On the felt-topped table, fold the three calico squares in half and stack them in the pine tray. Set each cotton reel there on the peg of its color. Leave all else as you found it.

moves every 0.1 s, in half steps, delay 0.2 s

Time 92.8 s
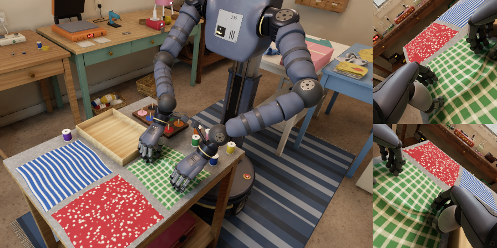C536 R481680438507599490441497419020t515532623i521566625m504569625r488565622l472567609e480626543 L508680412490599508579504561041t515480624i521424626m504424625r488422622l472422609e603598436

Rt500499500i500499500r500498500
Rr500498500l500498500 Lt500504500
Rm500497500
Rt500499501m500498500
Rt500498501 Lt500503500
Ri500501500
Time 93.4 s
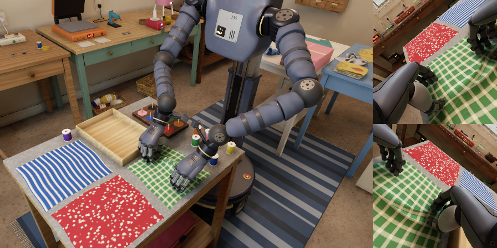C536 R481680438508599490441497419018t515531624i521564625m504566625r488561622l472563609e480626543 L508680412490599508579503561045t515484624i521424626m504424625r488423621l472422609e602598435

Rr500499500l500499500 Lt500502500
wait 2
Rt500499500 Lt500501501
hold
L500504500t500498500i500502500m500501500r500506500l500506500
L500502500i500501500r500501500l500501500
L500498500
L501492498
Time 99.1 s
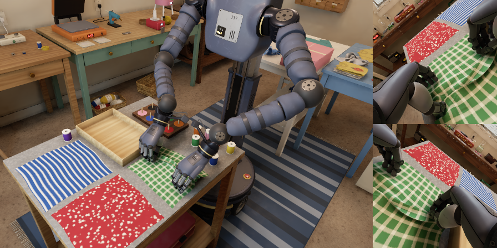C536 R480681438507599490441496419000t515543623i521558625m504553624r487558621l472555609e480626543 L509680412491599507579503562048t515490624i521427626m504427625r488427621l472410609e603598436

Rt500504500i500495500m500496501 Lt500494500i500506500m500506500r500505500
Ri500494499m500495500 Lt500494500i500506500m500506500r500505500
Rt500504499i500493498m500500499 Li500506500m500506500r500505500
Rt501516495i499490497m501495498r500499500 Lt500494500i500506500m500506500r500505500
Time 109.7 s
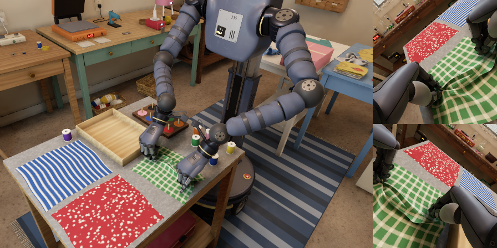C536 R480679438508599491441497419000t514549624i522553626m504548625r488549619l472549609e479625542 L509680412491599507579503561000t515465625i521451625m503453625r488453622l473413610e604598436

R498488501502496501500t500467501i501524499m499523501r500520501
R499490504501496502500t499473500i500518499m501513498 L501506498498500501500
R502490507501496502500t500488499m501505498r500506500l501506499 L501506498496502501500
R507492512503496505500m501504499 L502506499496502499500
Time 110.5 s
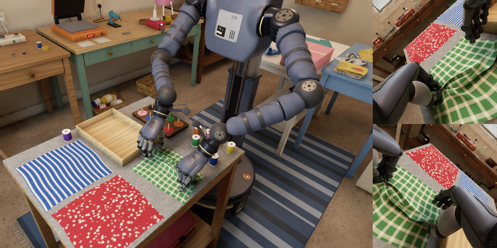C536 R481673441505600494446498416050t515514624i521579626m504579625r487579622l472581609e476625544 L509680413491600503580505559000t515465625i521451625m503453625r488453622l473413610e604599436

R506514510501496502500 L503506497496502501500
R506520508501496502500
R505520505 L501506496496502499500
R501520502 L501506496
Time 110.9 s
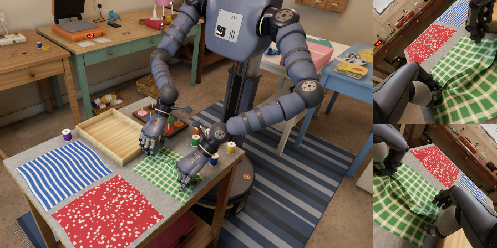C536 R482674444502600496449497414050t515514624i521579626m504579625r487580622l472581609e475626547 L509680412491600501581507558000t515465625i521451625m503453625r488453622l473413610e605599436

R500518500 L503506497496500499500
R501516498
R501514498 L502506499498502499500
R501512498
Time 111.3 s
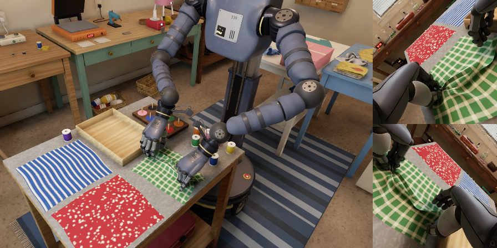C536 R482678445501600496450497413050t515514624i521579626m504579625r487580622l472581609e476627548 L509680412491600499582508557000t515465625i521451625m503453625r488453622l473413610e605600436

R500510500
hold
R498504499
hold
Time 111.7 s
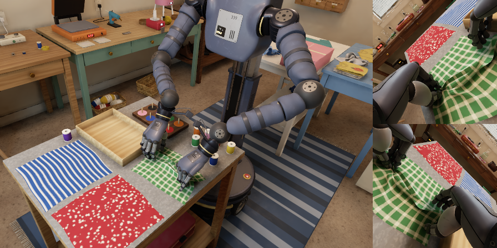C536 R483680445502600496451497413050t515514624i521579626m504579625r487580622l472581609e476627548 L509680412491600498582508556000t515465625i521451625m503453625r488453622l473413610e605600436

hold
L501506496498500501500
R501504498498500501500 L503508497497500503500
R501506498496500501500t500498500i500502500m500502500r500502500l501503500 L503510497497500503500t505459478i497523488
R500508500 L503508497t504467485i498516492m502506496r499497500l499506501
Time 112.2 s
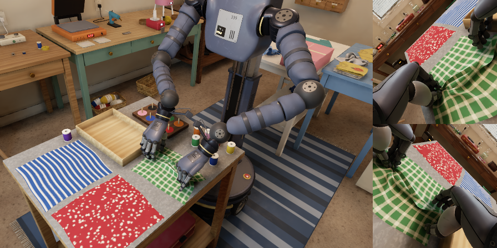C536 R482680445501600496450497413050t515514624i521579626m504579625r487580622l472581609e477627548 L509680412490600498582509556000t515465625i521451625m503453625r488453622l473413610e606600437

L501506496498500501500t501484495i499502498m501497499r500495500l499518501
R500508500 L501506496t500497499i500493500m501491500r500492500l501521500
R500510500t500498500 Lt499500500i500493500m501491500r500494500l501517498
Li500494499m501493499r500494500l500509498
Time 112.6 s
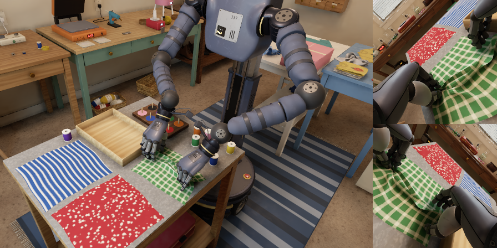C536 R483680445501600494451495413052t515514624i521581626m504581625r487581622l473584609e477628548 L509680412489599497582511556000t515464625i521449626m503451626r488451621l471421612e606601437

Rt501495500i500502500m500502500r500503500l500502500 Lt499504501i500495500m500495500r500494500l500502499
R500508500 L498504499501500498500t499505500m500497500r500494500l500499499
Rt501492500i500503499m500504500r500504500l500503500 L499504498503500497500t499508500i500496500m500496500r500494500l500496500
Rt501492500 L499504498503500495500t499509500i500497500
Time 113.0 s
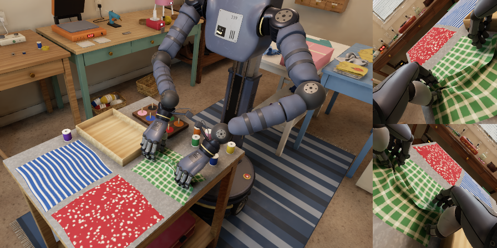C536 R483680445501600494451495413053t515513624i521582626m504582625r487582622l473585609e477628548 L509680412489599496582512556007t515463624i521441625m504441625r488443621l472439610e606601437

Rt501491500i500503500m500503500r500502500l500502500 Lt500510500i500497500m500496500r500496500l500496500
Rt501491500i499503500m500502500r500502500l500502500 L500504500503500497500t500511500i500496500m500496500r500496500l500496500
R501510502t501490500i499503500m500503500r500503500l500502499 Lt500511500i500495500m500495500r500495500l500495500
Rt500491500i500503500m500503500r500503500l500502499 L500502500501500498500t500511500i500495500m500495500r500495500l500495500
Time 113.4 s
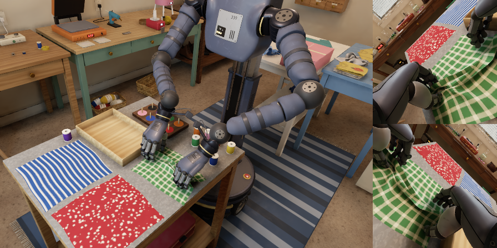C536 R482680445501600494451495413061t515509624i522585625m504585625r487586622l473588609e477628548 L509680412491600498582508556018t515470624i521437625m504437625r488437621l472435610e605600436

Rt500490499i500503500m500504500r500504500l500504499 L500504500501500498500t500511500i500494500m500494500r500494500l500494500
R499510502t500491499i500503500 L498506501t500509501
R499508502t500491499i500504500m500504500r500504500l499506498 L498510499t500509501i500494500m500495500r500495500l500495500
L500512500501500498500
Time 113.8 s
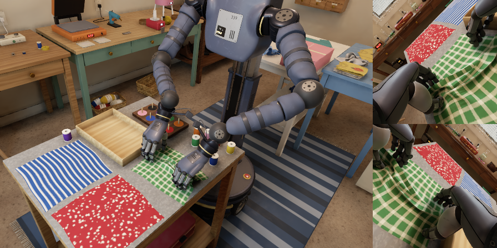C536 R483680445501600494451496413072t515502624i521589625m504589625r487589622l473588609e477628548 L509680412493600499582506556035t515480623i521431625m504431625r488430621l472428610e604599436

R499508502t500493499i500504500m500504500r500504499l499505498 L502516501t501509500i500495500m500495500r500495500l500495500
Rt500496500l500503499 Lt502510501r500496500
R500508500502500501500t500495500i500504500m500503500r500504500l500503498 L503514503502500499500t502512501i500495500m500495500r500495500l501495500
Rt500497500 L503514503t502512501m500496500r500496500l501496500
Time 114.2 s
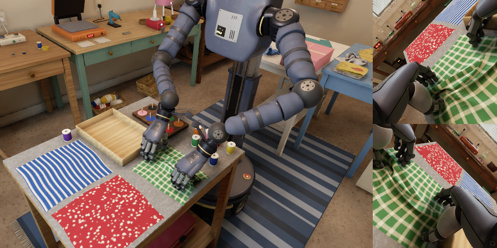C536 R482680445501600494450496413083t515495624i521593625m504593625r487594622l472594607e477628548 L509680412494600499582505556043t514483623i521425625m504425625r488425621l472423610e603599436

R500510500t500496499i500503500m500504500r500503500l500503498 Lt502514500i500496500m500495500r500496500l500495500
Rl500503499 Lt502514500i500496500m500496500r500496500l500496500
Rt500495499i500503500m500504500r501503500l500503499 Lt502514500i500496500m500496500r500496500l500497500
Rt500496499 Lt502514499i500495500m500496500r500495500l500496500
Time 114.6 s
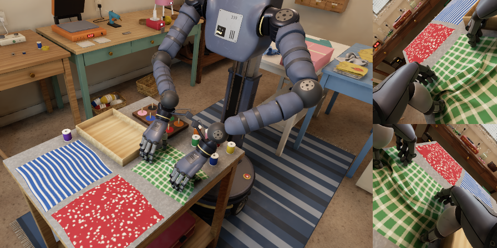C536 R482680445501600495450496413089t515493624i521597625m504597625r487598622l472597605e477628548 L509680412495600500582504556053t514487624i521420625m504420625r488419621l473417610e602598436

Rt500495499i500503500m500503500r500504500l500502499 L504516501t502514499i500495500m500495500r500495500l500496499
R501506502i500502500 Lt502514499i500495500m500495500r500495500
Rt500495498i500503500m500503500r500503500l500503499 L504514501500500500500t502514499i500495500m500494500r500495500l500495498
R500508500r500502500 Lt502513498i500496500r500496500l500497499
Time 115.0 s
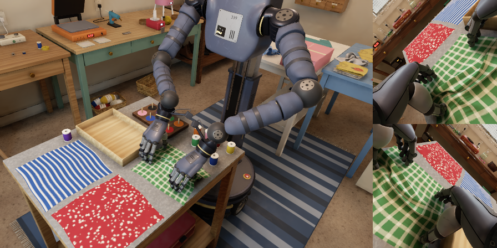C536 R482680445501600495450497413096t515490623i521602625m504601625r488602622l472601604e477628548 L508680412495600501582504556068t515496624i521413625m504413625r487413621l472411609e602598436

Ri500502499m501503500r500503500l500502499 Lt501512498i500495500m500495500r500495500l500497499
Ri500502499m501503500r500503500 Li500496500m500496500r500496500l500498499
Rt500499499r500502500 L504512501500500500500r500497500l500497499
Rt500501500l500501499 Lt500503500
